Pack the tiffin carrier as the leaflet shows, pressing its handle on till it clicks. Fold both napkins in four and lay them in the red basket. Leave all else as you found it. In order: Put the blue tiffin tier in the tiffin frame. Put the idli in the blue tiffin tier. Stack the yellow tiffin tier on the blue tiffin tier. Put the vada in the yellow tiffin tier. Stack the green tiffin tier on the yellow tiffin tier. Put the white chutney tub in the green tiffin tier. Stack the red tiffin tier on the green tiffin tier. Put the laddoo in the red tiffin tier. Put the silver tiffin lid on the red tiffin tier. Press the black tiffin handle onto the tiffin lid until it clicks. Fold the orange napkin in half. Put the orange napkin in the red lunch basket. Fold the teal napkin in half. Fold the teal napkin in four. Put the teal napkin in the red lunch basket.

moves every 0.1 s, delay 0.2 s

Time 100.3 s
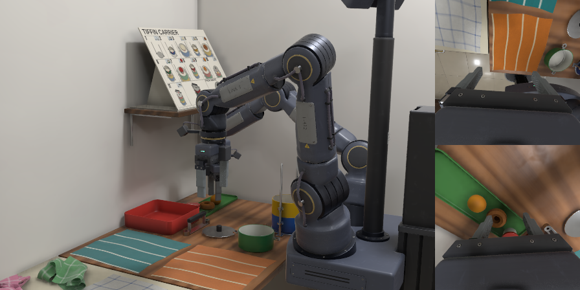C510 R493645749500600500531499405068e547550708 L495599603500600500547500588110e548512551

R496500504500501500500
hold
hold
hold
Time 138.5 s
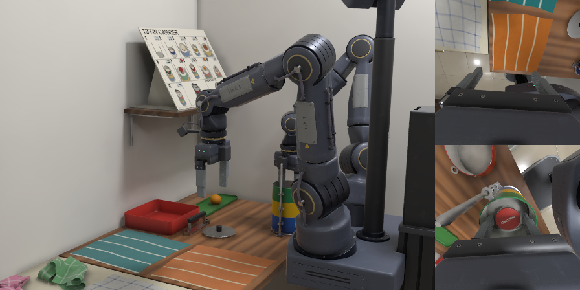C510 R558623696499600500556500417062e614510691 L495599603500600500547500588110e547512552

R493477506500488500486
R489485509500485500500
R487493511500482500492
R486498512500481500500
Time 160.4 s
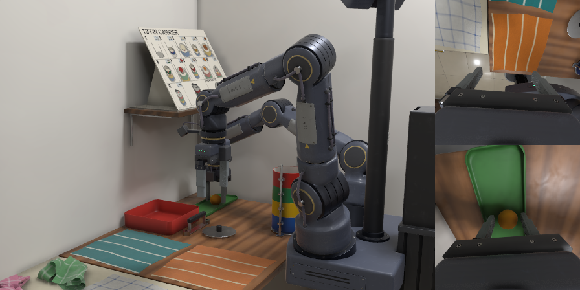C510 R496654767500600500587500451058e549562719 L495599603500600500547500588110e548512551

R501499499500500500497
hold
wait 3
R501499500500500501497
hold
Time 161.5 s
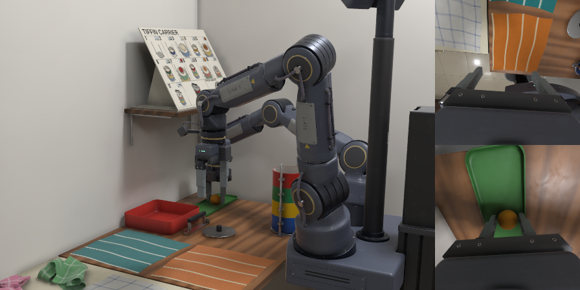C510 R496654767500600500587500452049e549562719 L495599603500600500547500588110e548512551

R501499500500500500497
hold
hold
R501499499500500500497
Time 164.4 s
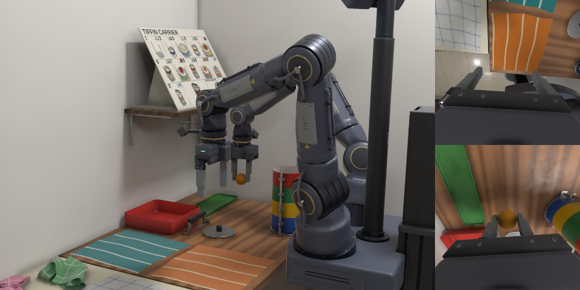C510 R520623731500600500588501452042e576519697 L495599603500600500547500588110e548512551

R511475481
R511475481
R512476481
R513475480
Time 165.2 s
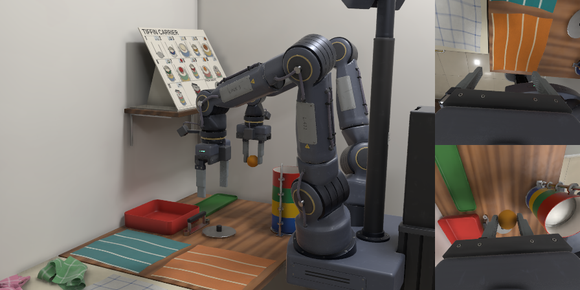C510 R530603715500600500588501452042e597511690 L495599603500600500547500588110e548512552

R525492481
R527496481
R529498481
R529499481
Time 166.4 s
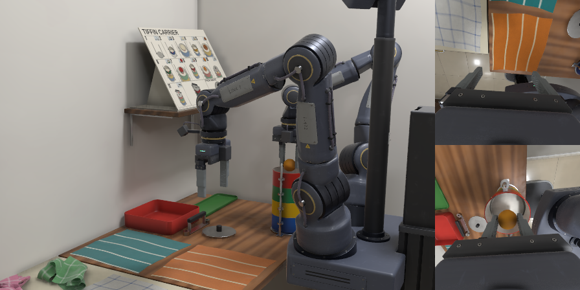C510 R557606696500600500588501452042e628513693 L496599603500600500547500588110e548512552

R501513500
R501508500
hold
hold
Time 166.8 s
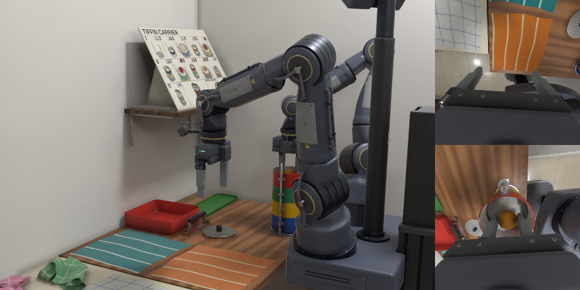C510 R557613696500600500588500452042e624512692 L495599603500600500547500588110e548512552

hold
R501500500
R500501500
R500502500
R501502499
R501502499
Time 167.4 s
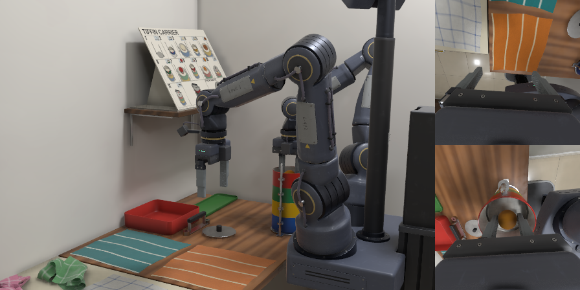C510 R557614696500600500588500452042e623512692 L495599603500600500547500588110e548512552

R501503500
R501503500500501500500
R501502500
R500502500
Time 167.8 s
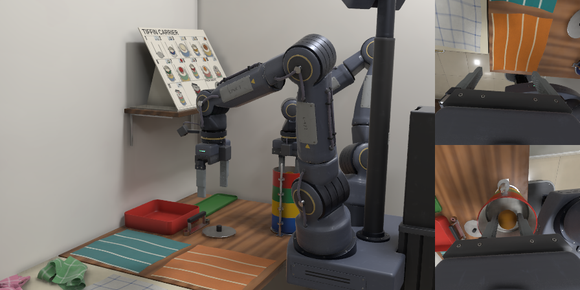C510 R557615696500600500588500452042e622512692 L495599603500600500547500588110e548512552

R500503500
R501503499
R501499500
hold
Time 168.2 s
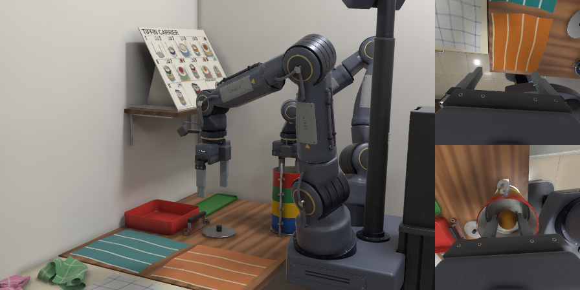C510 R557616696500600500587500451042e621512692 L495599603500600500547500588110e548512552

hold
R501500499
hold
hold
R501499499500500500515
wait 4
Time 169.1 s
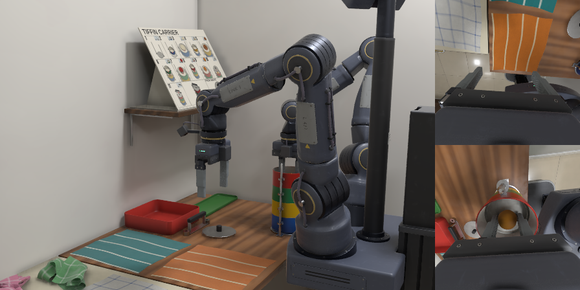C510 R558616696500600500587500451042e621512692 L495599603500600500547500588110e548512552

R500500500
hold
hold
hold
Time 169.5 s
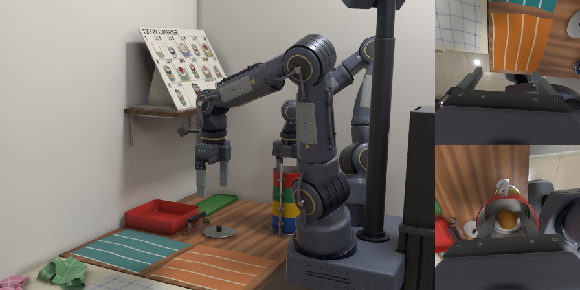C510 R557616696500600500587500451057e621512692 L495599603500600500547500588110e548512552

R501495500
R501489500
R501481499
R501477499
R496471502
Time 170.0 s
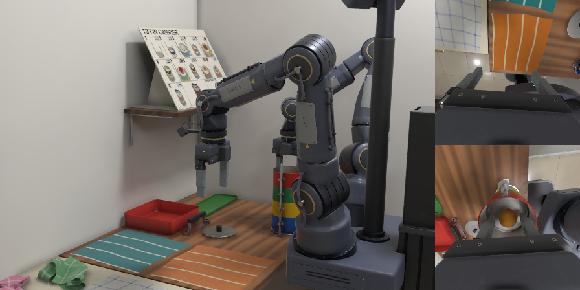C510 R557612696500600500587500451057e624512692 L495599603500600500547500588110e548512552

R490471505500500500494
R479480510
R469492515500500500490
R463501517
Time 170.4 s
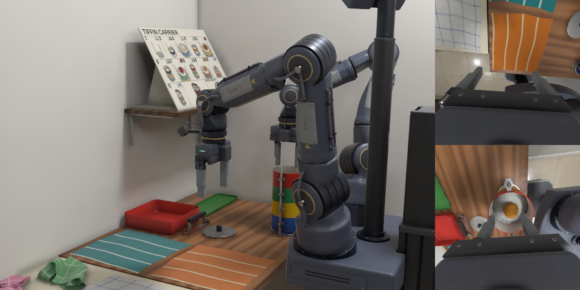C510 R553601698500600500587500452051e625513692 L496599603500600500547500588110e548512552

R463505513500500500497
R464510507
R465516500
R468521493
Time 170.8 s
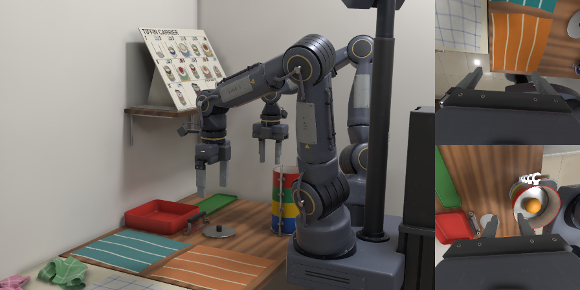C510 R538603704500600500587500451044e606510690 L495599603500600500547500588110e548512552

R471524488500500500496
R473525486
R473526485
R473526485
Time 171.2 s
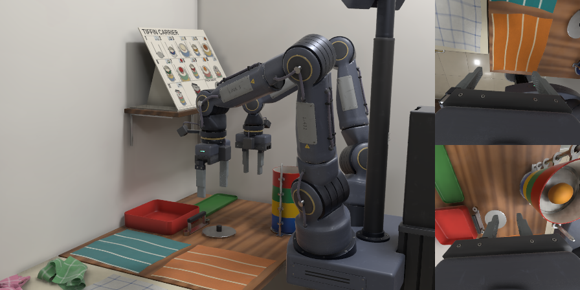C510 R525613700501600500587499451040e589512688 L495599603500600500547500588110e548512552

R474525485500500501496
R473526485
R473526485
R473527486
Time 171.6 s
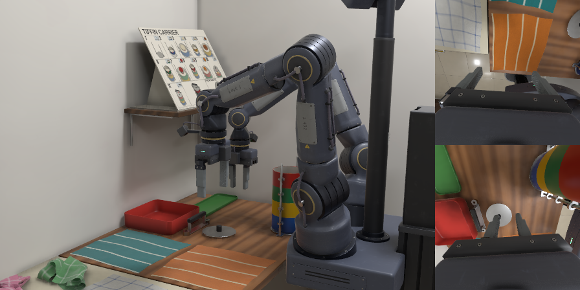C510 R513624694501600500588499452036e574516685 L495599603500600500547500588110e548512551

R475527486500500501497
R479530488
R483534490
R490536495
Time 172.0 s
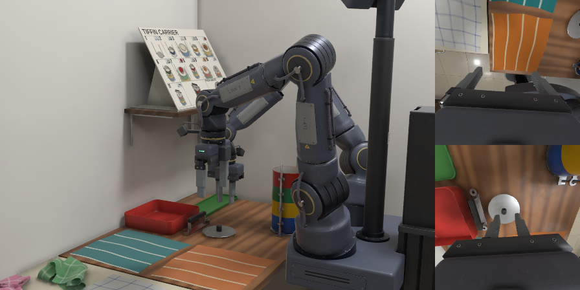C510 R503636688500600500588500452033e560524682 L495599602500600500547500588110e548512551

R497535498
R500530500
R501523500
R501517500
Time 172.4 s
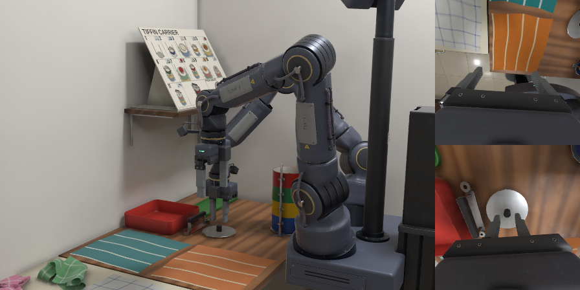C510 R500650687500600500587500452033e550532681 L495599602500600500547500588110e548512551

R501510500
R501505500
hold
hold
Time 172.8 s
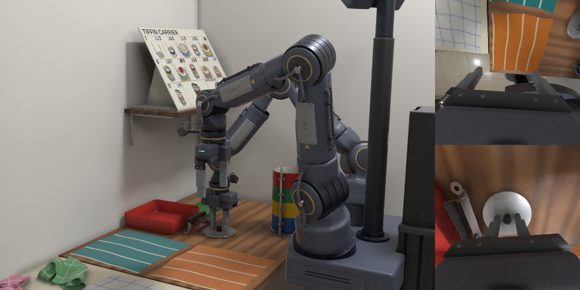C510 R500655687500600500588500452033e547535681 L495599602500600500547500588110e548512551

hold
R501499500500500500495
hold
R501499500500500500495
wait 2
R501499500500500500495
hold
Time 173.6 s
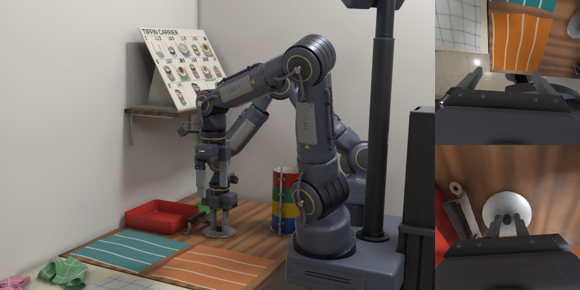C510 R500655687500600500588500452028e547535681 L495599602500600500547500588110e548512551

hold
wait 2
R501500500500500500495
hold
R501499500500500500495
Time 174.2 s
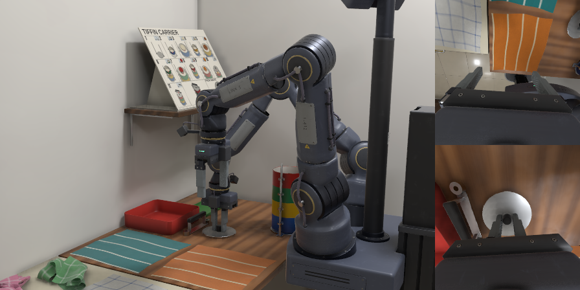C510 R500655687500600500588500452018e547535681 L495599602500600500547500588110e548512551

hold
R501499500500500500495
R501499500500500500504
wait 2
R501495500
R501489500
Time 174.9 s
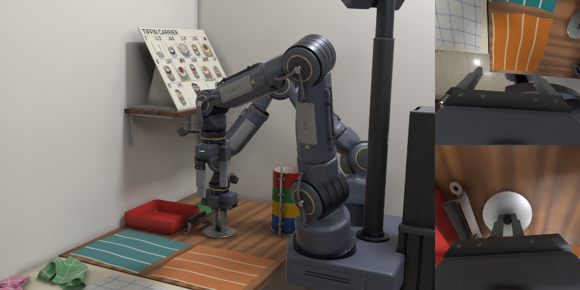C510 R500655687501600500588499452017e547535681 L495599602500600500547500588110e548512551

R502481501500499501500
R503476502
R505468504
R509464507
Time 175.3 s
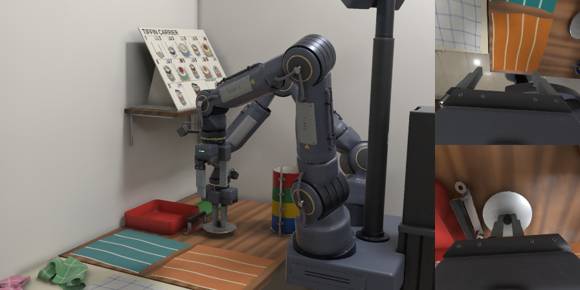C510 R500649687500600500588500452017e551531681 L495599602500600500547500588110e548512551

R514463511
R518464516
R520466518
R521468519
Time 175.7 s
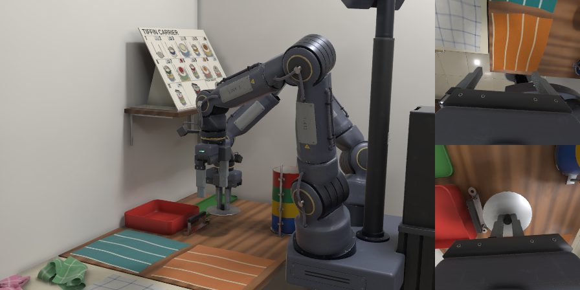C510 R505634691499600500588500452017e562522683 L495599602500600500547500588110e548512551

R521469519
R522468520
R521469519
R522468520
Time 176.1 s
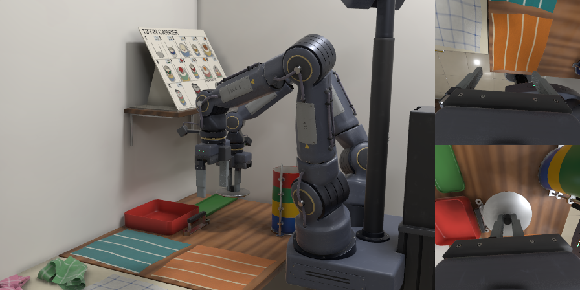C510 R513622699500600500588500452017e575516686 L495599603500600500547500588110e548512551

R522468519
R523468519
R526471515
R530474510
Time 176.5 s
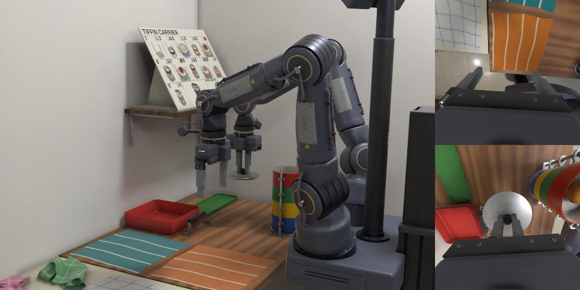C510 R522609707499600500588500452017e589512689 L495599603500600500547500588110e548512552

R534481499
R538487490
R539494483
R538498481
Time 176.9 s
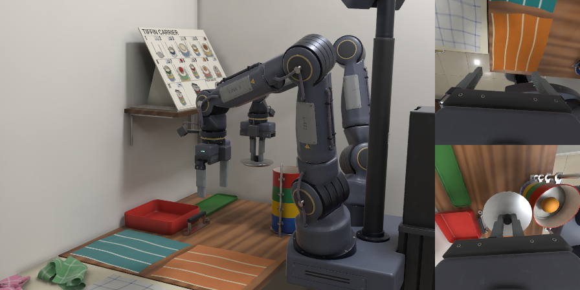C510 R535601708499600500588500452017e605510690 L495599603500600500547500588110e548512552

R536500480
R533500481
R529499484
R523499487
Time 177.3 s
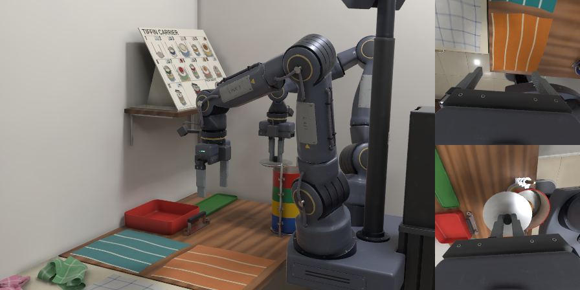C510 R550600700499600500588500452017e622512692 L495599603500600500547500588110e548512552

R516499491
R511500494
R506500497
hold
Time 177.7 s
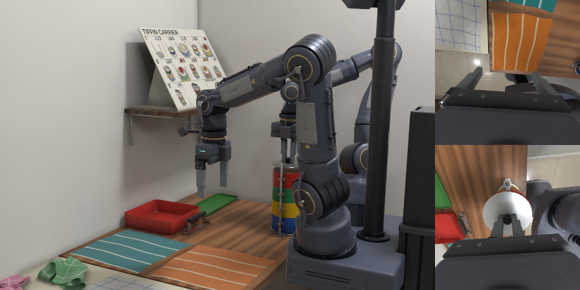C510 R557600696500600500588500452017e630514693 L495599603500600500547500588110e548512552

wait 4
R501501499
R501502499
R500504500
R500504500
